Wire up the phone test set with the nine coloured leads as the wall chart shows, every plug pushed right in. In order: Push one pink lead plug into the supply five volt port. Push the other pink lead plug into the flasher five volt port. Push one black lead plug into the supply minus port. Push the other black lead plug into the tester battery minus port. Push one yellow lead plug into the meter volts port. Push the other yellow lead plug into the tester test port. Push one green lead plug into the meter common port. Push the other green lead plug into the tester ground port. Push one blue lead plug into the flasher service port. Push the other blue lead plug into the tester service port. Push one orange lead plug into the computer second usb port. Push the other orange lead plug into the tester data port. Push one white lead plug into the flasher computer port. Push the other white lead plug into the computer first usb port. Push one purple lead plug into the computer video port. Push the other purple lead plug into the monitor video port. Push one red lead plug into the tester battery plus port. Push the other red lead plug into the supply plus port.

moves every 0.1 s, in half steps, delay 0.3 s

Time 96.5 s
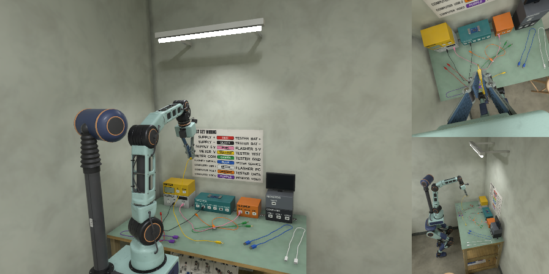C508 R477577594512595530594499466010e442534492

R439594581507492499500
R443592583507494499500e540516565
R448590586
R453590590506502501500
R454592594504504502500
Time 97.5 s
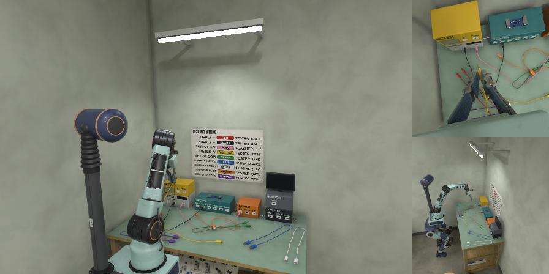C508 R445628637509593535597500475010e455546527

R500566584503510500500
R513550571504506499500
R519530556
R518516542503502500500
R514506525
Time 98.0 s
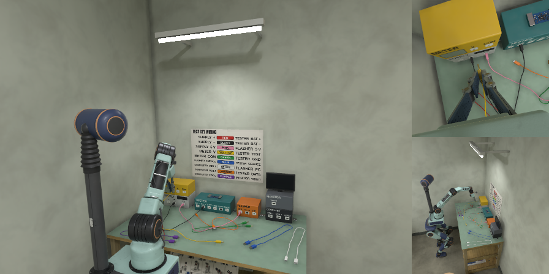C508 R440651662513593534594500465010e450570556

R509502511
hold
hold
R500500500
hold
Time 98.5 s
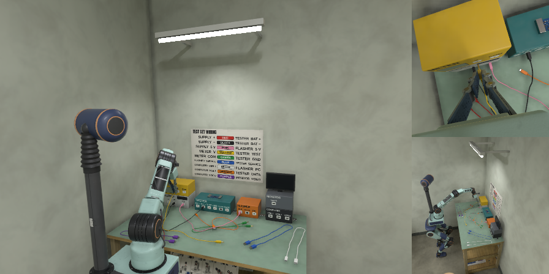C508 R443655670513593535593501463010e450576560

hold
hold
hold
R501500502
R501500504
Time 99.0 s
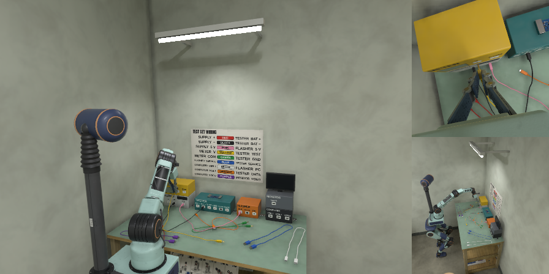C508 R443655670513593535593501463010e450576560

R503500508
R502500509
R503502510
R503500510
R506500511
R504500512
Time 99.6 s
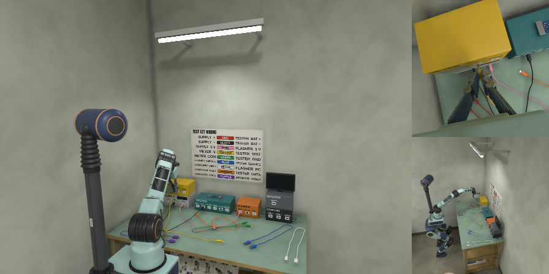C508 R443655671513593535593501463010e449577561

R505500514
R507500515
R505500514
R506500518
R508500519
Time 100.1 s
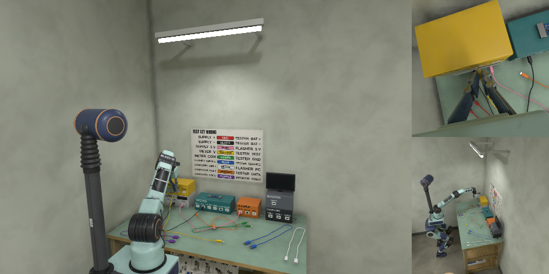C508 R444655674513593535593501463010e449581563

R509502521
R509502521
hold
hold
R505500514
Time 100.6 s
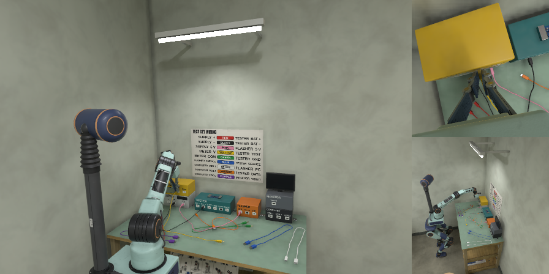C508 R445655675512593533593501463010e448585565

R503500508
R502500503
R500500500
R500500497
hold
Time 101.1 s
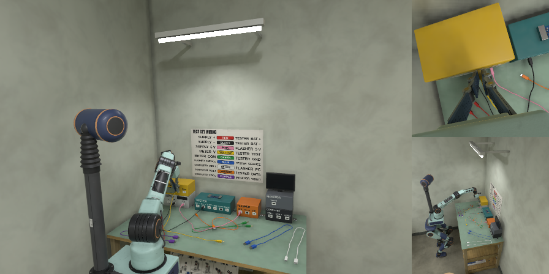C508 R445655675513593534593501463010e448584565

hold
R500500497500502500510
hold
R499498498
hold
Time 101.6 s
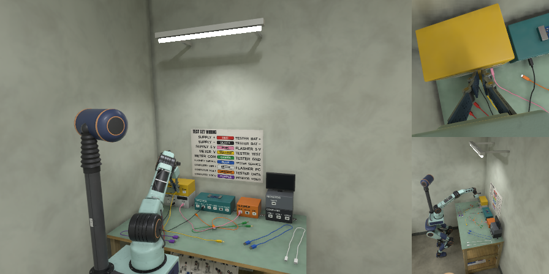C508 R445655675513593535593501463010e449582564

R499498498
R496484488
R495466474
R505456445500510500500
R523462422500520500500e519420440
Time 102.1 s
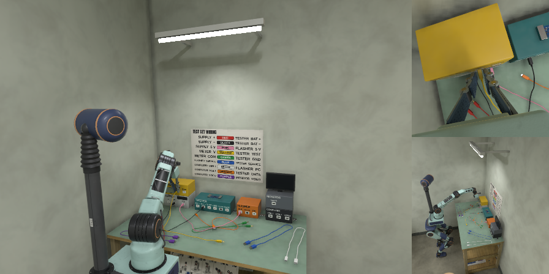C508 R445655675513593535593501463020e448581563

R544486407500530500500
R561512402497538500500
R566524403497540500500
R567522404498540501500
R569522400498542501500
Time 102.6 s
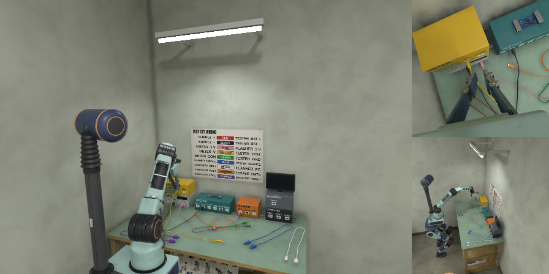C508 R451647656519592534585501447020e452560547

R571524402497542500500
R567524404497540500500
R568522402497540500500
R568522402499542498500e507478464
R568524402499542498500e510482467
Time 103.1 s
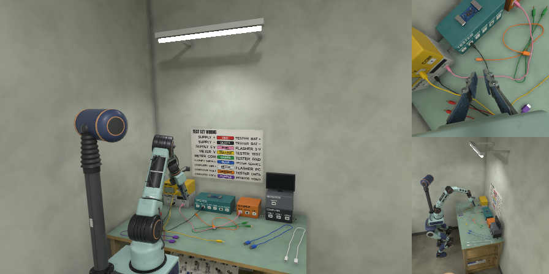C508 R469654630530592524560501420020e452549533

R569524403498540501500e505484471
R569522403498542501500e505488474
R569522403498542501500
R569522403497540500500
R571522402499540498500
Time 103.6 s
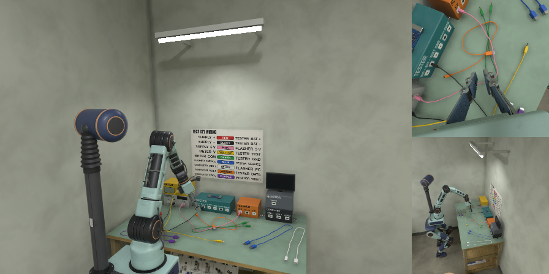C508 R485659606536592512529501404020e453545525

R567524404499540498500
R564530412498538501500
R555536424498532501500
R534540453499520498500
R512538483
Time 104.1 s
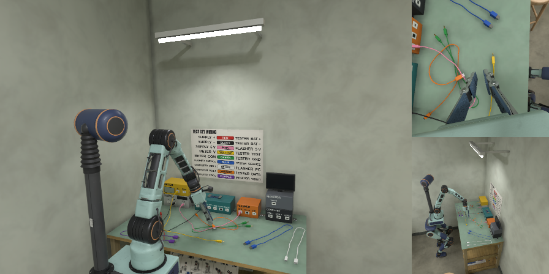C508 R506667577538593496487501401020e456543519

R500526497
R500508500500500500500
R500500500
hold
hold
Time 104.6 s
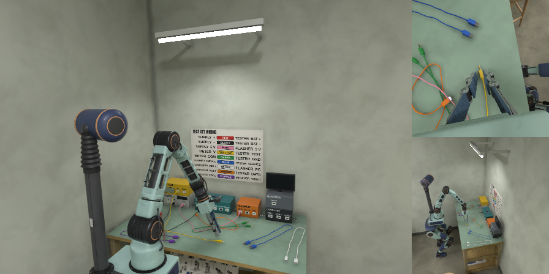C508 R512675568537593491475501403020e459545523

R501524502
R501548502500498500500
R501550502
R500534500
R500518500
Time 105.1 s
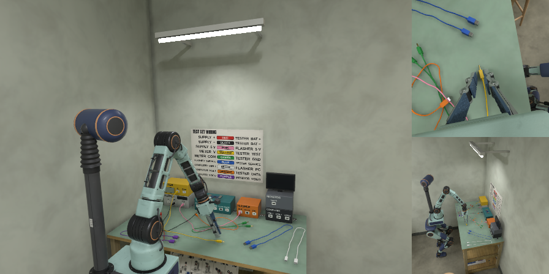C508 R513679568537593491475501403020e459546524

R500506500500500500480
hold
hold
hold
hold
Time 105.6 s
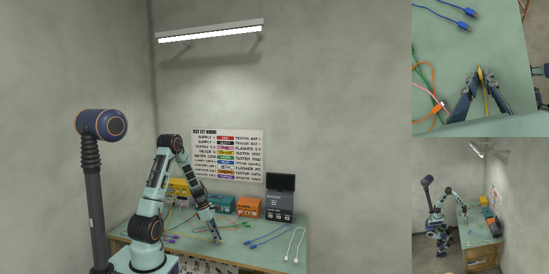C508 R513685569537593491476501403015e461549530

hold
R500496500
R500476500
R498452504500496500500
R490438533500482500500
R482438565500464500500
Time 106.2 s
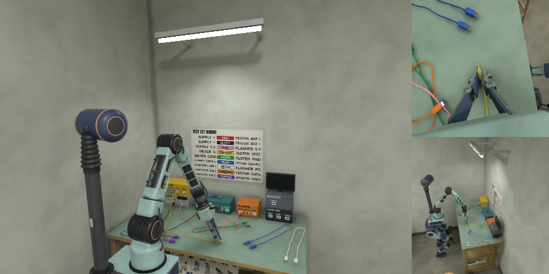C508 R513685569537593491476501403010e461549530

R474462594498448501500e503496490
R470486607500436500500e513508510
R470498615500432500500
R469496616502432499500
R470498617501432502500
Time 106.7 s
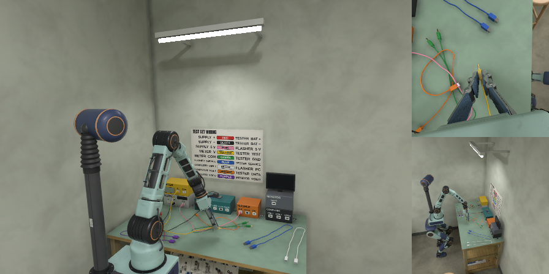C508 R509671581538593501500501400010e459545523

R471498616501432502500
R473498615503434500500
R472498613503434500500
R473500615501434502500
R479508610501442502500
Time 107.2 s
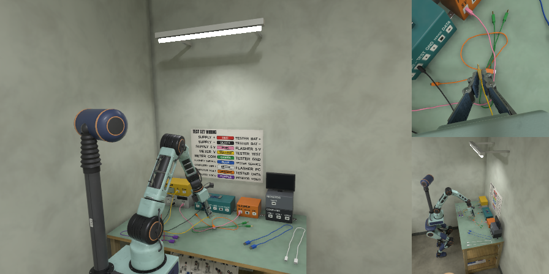C508 R500670615529593524564500424010e468552531

R492524590503462500500
R504540568503480500500e534560540
R511536550e524552534
R514526537
R509512521
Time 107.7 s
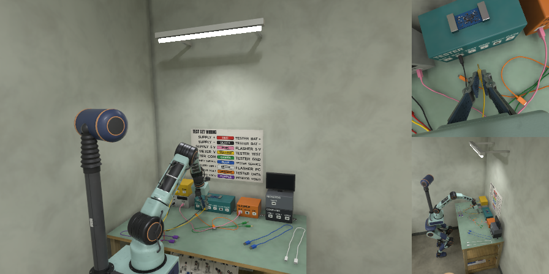C508 R495673643514593534592500462010e480568543

R503506508
hold
hold
hold
R502500503
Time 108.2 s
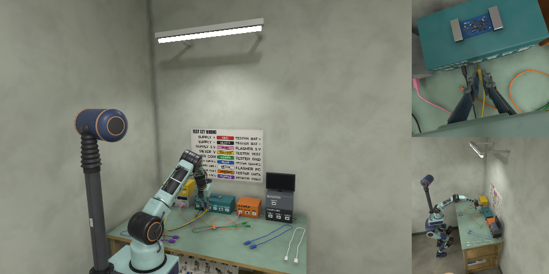C508 R498678650513593535593501464010e482574546

R503502508
R505502509
R503500510
R503498510
R503500510
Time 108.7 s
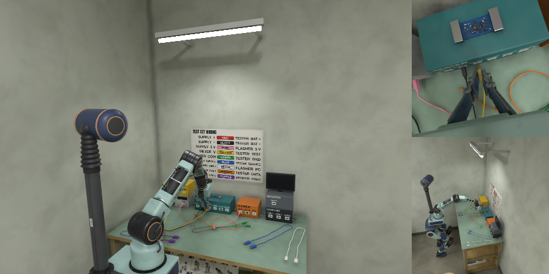C508 R498678650513593535593501463010e482574547

R506500511
R505500514
R507500515
R505500514
R507500515
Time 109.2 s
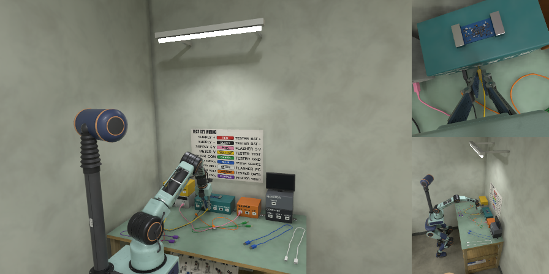C508 R499678653513593535593501463010e482577549

R506500518
R509502521
R510502523
R508500519
hold
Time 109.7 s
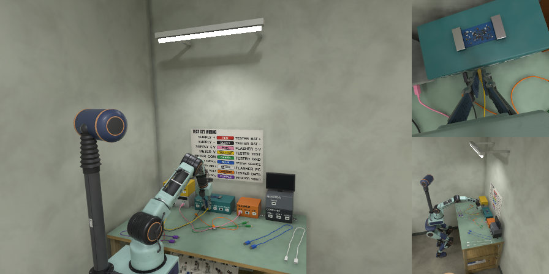C508 R500678655513593535593501463010e482579550

R505500514
R505500509
R502500506
R501500502
R499500498
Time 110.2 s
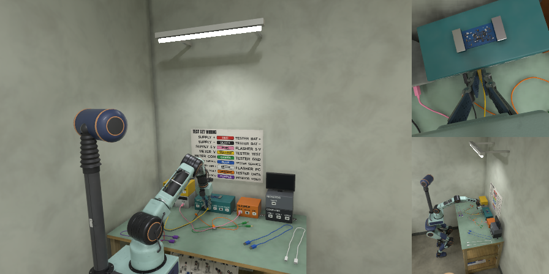C508 R500678655513593534593501463010e482580551

R500500497
hold
hold
R499500498500500500510
hold
hold
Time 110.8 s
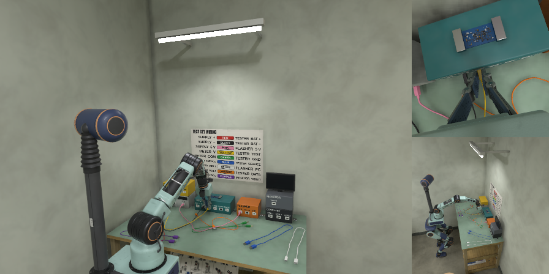C508 R500678655513593536593501463010e482578550

hold
R499492496
R495474484
R501456466500506500500
R531450445500518500500
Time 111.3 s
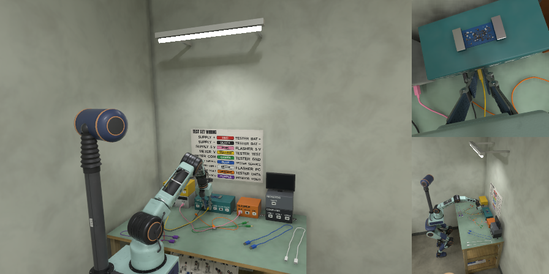C508 R500678654513593535593501463020e482578549

R564458432500530500500
R591478432498540501500
R605494433498546501500e516488475
R612502436498548501500
R612500436500546500500
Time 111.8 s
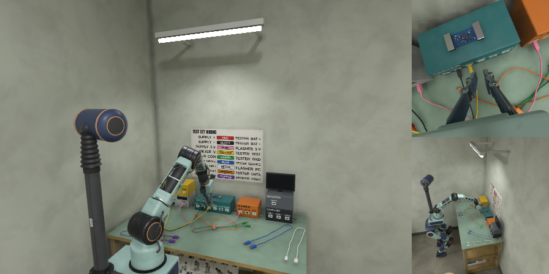C508 R506668644518592534588501452020e481567541

R612500438500546500500
R613502437499546498500
R609510441499546498500
R586520451499536498500
R549532472499520498500
